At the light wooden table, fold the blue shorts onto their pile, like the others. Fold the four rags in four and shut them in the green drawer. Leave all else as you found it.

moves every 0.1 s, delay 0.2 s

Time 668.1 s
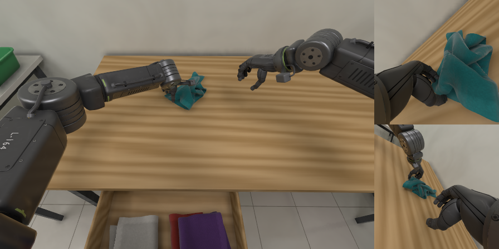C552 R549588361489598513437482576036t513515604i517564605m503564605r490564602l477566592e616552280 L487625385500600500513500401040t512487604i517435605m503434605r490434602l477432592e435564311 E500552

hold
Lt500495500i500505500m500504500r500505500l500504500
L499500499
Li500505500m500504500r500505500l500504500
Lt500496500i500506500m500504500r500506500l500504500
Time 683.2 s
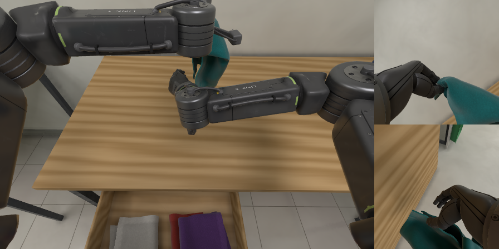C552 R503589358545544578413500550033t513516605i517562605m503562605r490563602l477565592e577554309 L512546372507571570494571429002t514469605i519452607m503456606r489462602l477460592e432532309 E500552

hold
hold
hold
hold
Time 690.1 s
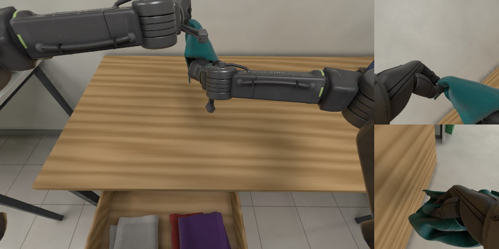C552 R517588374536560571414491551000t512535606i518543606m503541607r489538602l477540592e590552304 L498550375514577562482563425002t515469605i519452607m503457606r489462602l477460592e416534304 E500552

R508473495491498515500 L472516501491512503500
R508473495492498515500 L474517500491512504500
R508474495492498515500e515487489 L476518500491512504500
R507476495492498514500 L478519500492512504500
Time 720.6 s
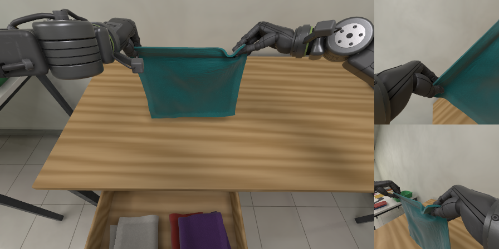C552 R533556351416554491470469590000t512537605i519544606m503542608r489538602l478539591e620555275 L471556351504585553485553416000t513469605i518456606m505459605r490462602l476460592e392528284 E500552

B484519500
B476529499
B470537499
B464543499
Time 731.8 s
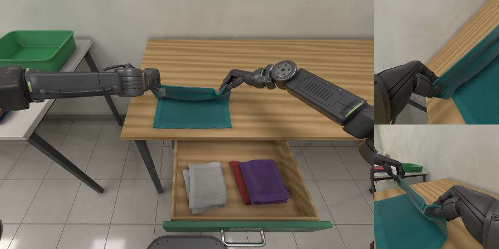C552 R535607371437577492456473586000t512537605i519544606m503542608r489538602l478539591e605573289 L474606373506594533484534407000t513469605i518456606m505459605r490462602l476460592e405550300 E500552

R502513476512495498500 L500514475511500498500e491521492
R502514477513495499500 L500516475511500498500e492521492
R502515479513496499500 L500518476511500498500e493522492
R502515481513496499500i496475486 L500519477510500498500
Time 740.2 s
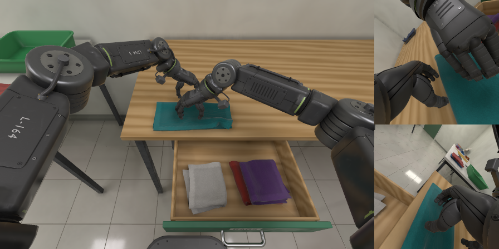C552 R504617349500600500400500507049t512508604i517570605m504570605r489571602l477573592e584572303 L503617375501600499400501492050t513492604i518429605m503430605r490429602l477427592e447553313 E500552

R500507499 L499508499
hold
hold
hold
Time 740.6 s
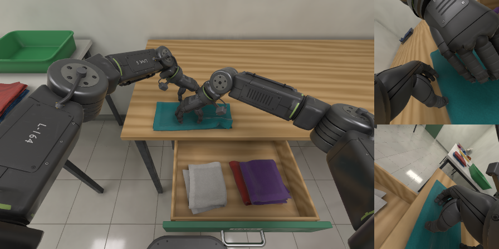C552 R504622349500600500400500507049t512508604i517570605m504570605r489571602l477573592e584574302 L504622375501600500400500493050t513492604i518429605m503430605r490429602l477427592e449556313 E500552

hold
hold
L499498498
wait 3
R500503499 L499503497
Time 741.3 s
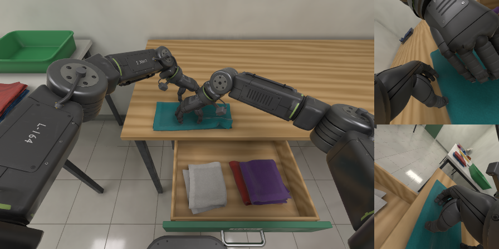C552 R504622349500600500400500507049t512508604i517570605m504570605r489571602l477573592e584574302 L504622375500600500400500493050t513492604i518429605m503430605r490429602l477427592e449556313 E500552

R500507499 L499507496
R500507499 L499507496
hold
hold
L500500498
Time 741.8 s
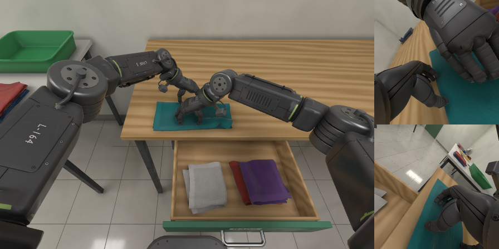C552 R504624349500600500400500507049t512508604i517570605m504570605r489571602l477573592e584575302 L504624375501600500400501492050t513492604i518429605m503430605r490429602l477427592e448557313 E500552

hold
Lm500499500
Lm501499501
hold
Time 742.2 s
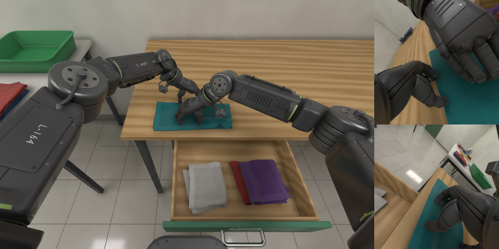C552 R504624349500600500400500507049t512508604i517570605m504570605r489571602l477573592e584575302 L504624375501600500400501493050t513492604i518429605m504429606r490429602l477427592e449557313 E500552

R499500499 L499500498
R499501499 L499501498
hold
Lm499500499
Lt500501500
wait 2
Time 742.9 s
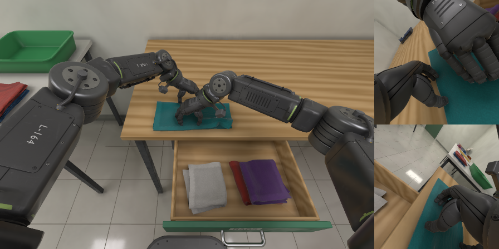C552 R504625349500600500400500507049t512508604i517570605m504570605r489571602l477573592e584576302 L504625375500600500400500493050t513491604i518429605m503429605r490429602l477427592e449557313 E500552

R500500499 L500500498
R500501499 L500501498
Lt500502501
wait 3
L499500499i500501500r500502500l500501500
Lt500494499i500505500m500502500r500506500l500506500
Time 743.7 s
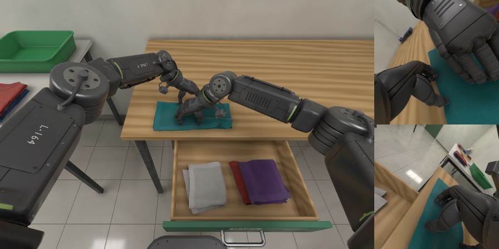C552 R504625349500600500400500507049t512508604i517570605m504570605r489571602l477573592e583576302 L504625375500600500400500492050t513492605i518429605m503429605r490429602l477427592e449557313 E500552

Lt500485498i500509500m500504500
Lt501479496i500512499m500506500
R500500499 Lt500488498i500509499m500506500r500506500l500505500
R500501499 L500500498t500496499m500507500r500508500l500507500
Lt499502501r500508500l500508500
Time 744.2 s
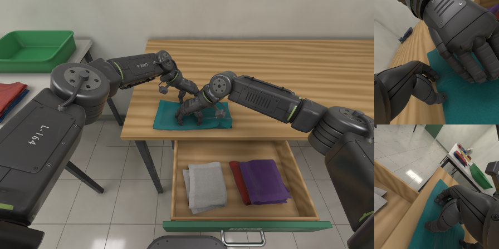C552 R504625349500600500400500507049t512508604i517570605m504570605r489571602l477573592e584576302 L504625375500600500400500493027t514476603i518439605m503434605r490435602l477434592e449558313 E500552

L499501498t499503501m500504500r500506500l500506500
Ri501501499 L499500498t499504501r500504500l500504500
Ri501501500 Li500501501r500503500l500503500
Rm499501501
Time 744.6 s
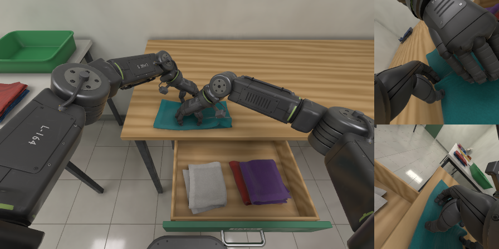C552 R504625349500600500400500507049t512508604i517570605m504570605r489571602l477573592e583576302 L504625375501600500400501493023t513476603i518442604m503440605r490444602l477442592e449558313 E500552

Lt500502501
Lm500501500r500501500l500501500
Lr500501500l500501500
Rt500499501 L499501498i500501500m500502500r500502500l500502500
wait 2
Ri499500500 L499501499i500501500r500501500l500501500
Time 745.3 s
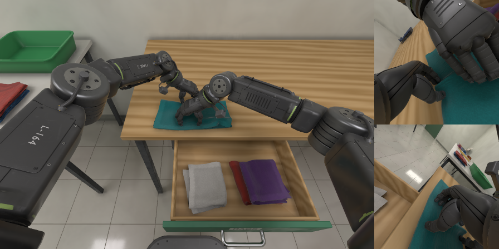C552 R504625349500600500400500507050t512508605i518571605m503571606r489571602l477573592e583576302 L504626375501600500400501493023t513479604i518443605m503442605r490448602l477446592e449558313 E500552

Rt500501500i499499500m500499500r500497500l500497500
Rt501508499i500495500m500497499r500494500l500494500
R500501499t501517497i500490499m501495499 Lm500501500
Rt501520497i500488499m501493499r500495500l500496500 Lt499501500
Rt501513498m500493500r500494500l500494500 L500502498i500501500
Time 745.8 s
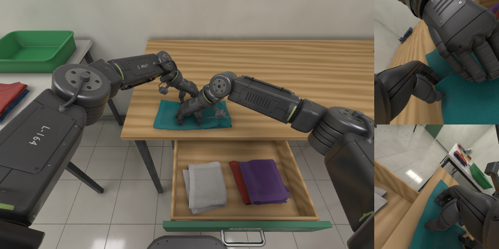C552 R504625349500600500400500507044t513512605i518569605m503569605r489567602l477568592e583576302 L504626375501600500400501492023t513478604i518443605m503442605r490449602l477447592e449558313 E500552

R499500499t500504500i500494500m500494500r500492500l500492500 Lt499500500
Rt500499501m500495500r500492500l500492500
Rt500497501m500496500r500493500l500494500 L499502498
Ri500498500r500495500l500496500 Lr500501500l500501500
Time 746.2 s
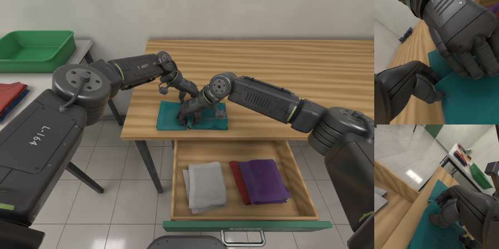C552 R504626349500600500400500507021t513526603i517559605m503561605r489560602l477561592e583576302 L504626375501600500400501492023t513479604i518444605m503443605r490449602l477447592e449558313 E500552

Rt500498500m500498500r500496500l500497500
Rt500498500l500497500
Rt500501500i500498500m500498500r500498500 Lt500497499i500503499m500502500
Rt501514496i500491498m500495499 Lt501484496i500509498m501505499
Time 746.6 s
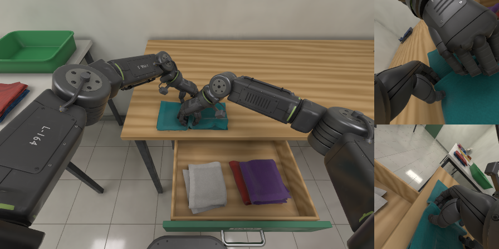C552 R504626349500600500400500507021t513524603i517557605m503557604r489553602l477555592e583576302 L504626375501600500400501492022t513478604i518444605m503443605r490449602l477448592e449558313 E500552

Rt503528489i500484495m500491498 Lt503471488i499516494m501509497
Rt504534482i499480492m500489496r500498500l500499500 Lt504464481i499520492m501511496
Rt504528484i499482493m500489497r500497500l500497500 Li499520492m500510496r500502500l500502500
Ri499481492m501489496r500496500
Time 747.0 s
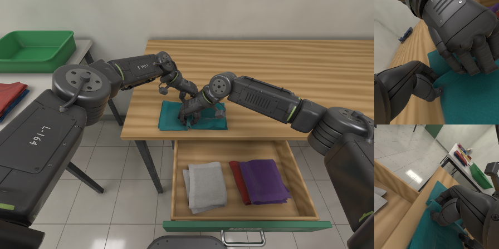C552 R504626349500600500400500507005t513535601i518552604m503553604r489552602l477553592e583576302 L504626375501600500400501492007t513467601i518448604m504447604r490450602l477448592e449558313 E500552

Rt505526484i500480492l500497500 Lt505472483i499521491m500511496r500503500l500503500
Rt505527483i501479491m501488495r500496500l500497500 Lt505471483i498521491m500512496r500503500l500503500
Rt506528483 Lt505471482i499522491
Ri501478491l500498500 Lt506470482m501512496r500502500
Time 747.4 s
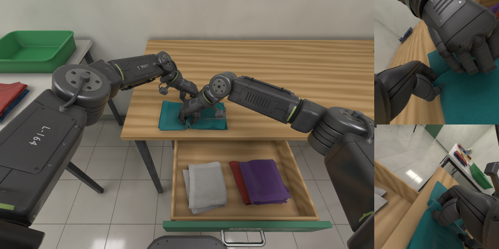C552 R504626349500600500400500507004t512535601i515551604m503552604r489549603l477550592e583576302 L504626375501600500400501492005t512466601i516449605m503448604r490453602l476451592e449558313 E500552

Rm501488495r500497499l500498500 Lt505469481i498523490m501512495r500502500l500502500
Rt506529482m501487495r501496499 Lm501513495r500502500
Ri500478490l500498500 Li498523489
Rt505530481i499478490 Lt504468480i497524489r500501500l501502500
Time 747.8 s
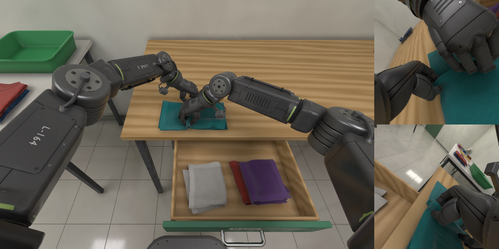C552 R504626349500600500400500507003t513535602i517551605m503551605r489548603l477547592e583576302 L504626375501600500400501492005t514467602i519449605m503449605r490455602l476454592e449558313 E500552

R500496499t505531481i499477490m501487494r500496499 L500497498m501513494r500501500
R500488499 L499489498r500501500
R500480499l500499500 L499480498t505467479r500501500l500501500
R500473498t505532480i498477489m500486494r500496499l500498500 L499471498i498525488m501513494r500501500
R499471498 L500469498
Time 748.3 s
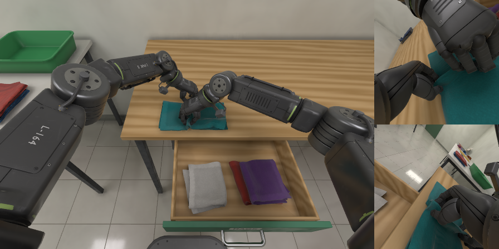C552 R504623349500600500400500507003t514534602i518550605m504550605r489547603l477546592e584575302 L504624375501600500400501493004t514467602i519450606m503450605r490456602l477455592e448556313 E500552

R500473498i498476489 L500471498t505467479i498525488r500501500
R499480499t505533479m501486493r501496499 L500479499m502514494
L499488499l500501500
Rt505534479i499476488r501496499l499499500 Lt505466479
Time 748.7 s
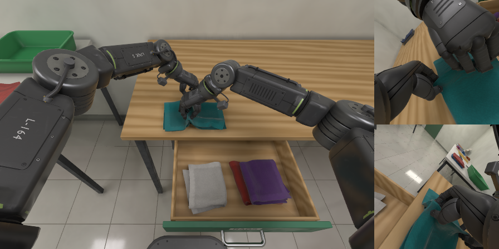C552 R504614349500600500400500507003t513534602i518550606m502549606r489546603l477544592e585571303 L504614375500600500400500493004t513467602i517450606m502450605r490457602l477456592e446549313 E500552

Ri499475488m503486494 Lr500501500
Li498526488
Rt506534478l500499500
Rm503486493r501496499 Lt505466478m500515493
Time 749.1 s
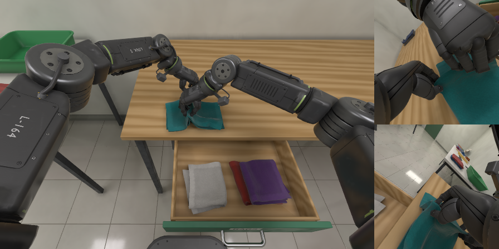C552 R504613349500600500400500507002t513534603i517550606m501548606r489544603l477543592e585570303 L504612374501600500400501493004t514466603i518450606m504450606r490459602l477457592e445549313 E500552

Rt506535478 Li498526487l500501500
R500496499 L500495499t505465478r500501500
R500489499l500499500 L500489499i498527487
R500482498t505535477i499474487r500496498e500490503 L499482499m502515493
R500477498m502485493e501487503 L499477499
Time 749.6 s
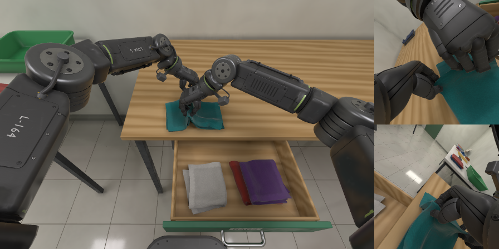C552 R504612349500600500400500507002t513534603i517550606m502548606r489544604l477542592e585570303 L504611374501600500400501493004t513466603i518450606m502450606r490459602l477458592e445548313 E500552

R499475498r501491496 L498474498t506464477r500501500l500501500
R499473498 L499472498m502516492
R498472498t505536477 L498471499i498528486
R498470498i498473487 L498469499
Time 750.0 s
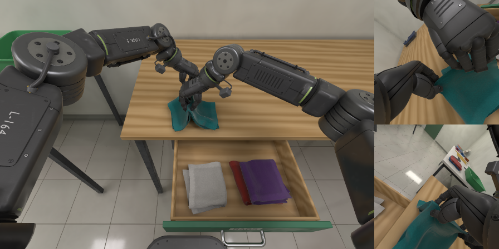C552 R504603349500600500400500507002t513534603i518550606m500547606r488541603l477542592e585565304 L504603374500600500400500493004t514466603i518450607m504450606r490460602l477458592e444543312 E500552

R498470499l500499500 L497470499
R498471499m504486493r502493497 L497471499
R497474499t505537476 L497473499
R497477498 L496476499
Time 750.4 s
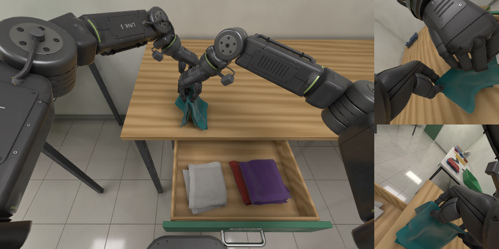C552 R503593349500600500400500507002t514533603i518549606m501547606r489540603l477541592e585561305 L503593375500600500400500493004t516466603i519450607m508450606r490460602l477459592e443537312 E500552

R496482498m502485492 L496481499
R496488498r502495497 L495487498
R495493496 L495492496
R494497492r502494497 L493496493
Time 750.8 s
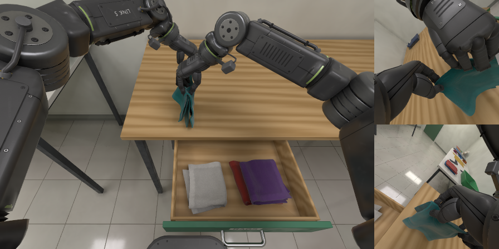C552 R502586349500600500400500506002t514533604i519549606m501547606r489540603l477541592e583558306 L502586374500600500400500493004t516466603i519450607m508450606r490460602l477459592e443534311 E500552

R492499487l500499500e500498500 L491498488
R489500481e502498499 L488499482
R487500475t505538476 L486499476
R484501470 L484499471
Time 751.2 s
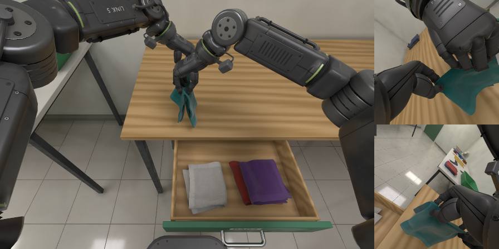C552 R499586346500600500400500506002t514533604i518549606m501546606r489540603l477540592e583557306 L499586371500600500400500493004t516466603i519450607m508450606r490460602l477459592e437531309 E500552

R483501466r502494497 L482500467e469483486
R481501463i497472486 L481500464
R481500460 L480500461
R480500459 L480500460
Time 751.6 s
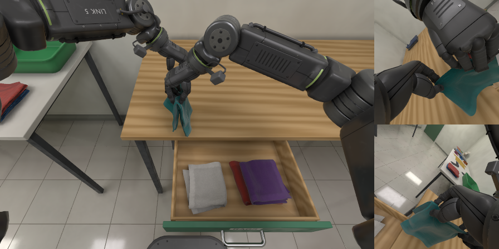C552 R494586335500600500400500507001t514534604i518550607m501546606r490540603l477540592e583557306 L494586361500600500400500493004t516466603i519450607m508450606r490460602l477459592e426525304 E500552

R480501459t505538475e493495503 L480500459
R480501459e493497503 L480500460
R481501461e490496504 L481500462
R483501463 L482500465e473498481
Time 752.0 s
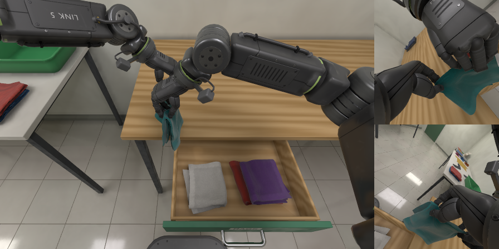C552 R487586322500600500400500507001t514534604i518549607m501546606r490540603l477540592e581555308 L487586347501600500400501492004t516466603i519450607m508450606r490460602l477459592e414519297 E500552

R484502465 L483502467e473504482
R484502466 L483502468e473507483
R484505466 L483504467e473509482
R483507466 L483506467e472513481
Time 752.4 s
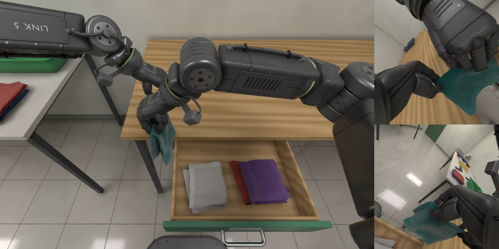C552 R481587310500600500400500507001t514534604i518549607m501546606r490540603l477540592e577554309 L481587336501600500400501492004t516466603i519450607m508450606r490460602l477459592e404519290 E500552

R484508466 L484508467e474514482
R485510468 L485509469e476514482
R487511471 L487511472e478515484
R489512474 L489512476e482516487
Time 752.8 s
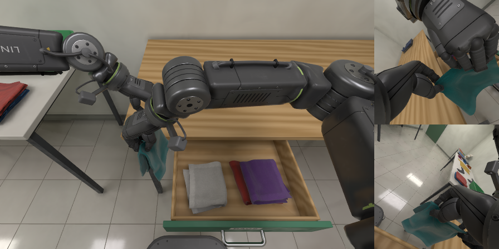C552 R475589299500600500400500507001t514534604i518549607m501546606r490540603l477540592e571555311 L475589324501600500400501492004t516466603i519450607m508450606r490460602l477459592e395523283 E500552

R491512479 L491512481e486514490
R494513484 L494512485e491512494
R497513489 L496513490e494510497
R499515492 L499514494e496513501
